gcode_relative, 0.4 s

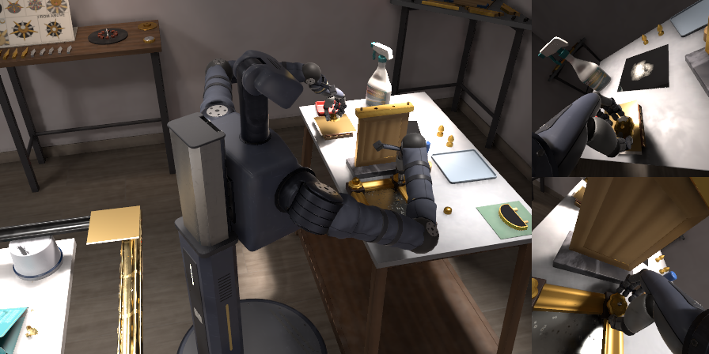R 600 -18 790, 0 0 -100, 71 71 0, 44, tips 14 18 124, 21 76 126, 4 77 125, -12 71 121, -28 74 109. L 607 337 851, 0 0 -100, -100 1 0, 40, tips 16 -20 124, 21 -74 125, 4 -75 125, -12 -69 122, -28 -71 109. Base. Camera -561 -975 1887, 44 67 -60, 83 -56 -2

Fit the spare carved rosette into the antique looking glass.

T1 G91 G1 X0.0 Y0.0 Z2.0 A0.0 B0.0 C0.0 S49.2
T1 M100 (index) 0.0 1.6 0.0
T1 M100 (middle) 0.0 2.2 -0.3
T1 M100 (ring) 0.0 1.1 0.0
T1 M100 (little) 0.0 1.0 0.0
T2 G91 G1 X0.0 Y0.0 Z0.0 A0.0 B0.0 C0.0 S24.6
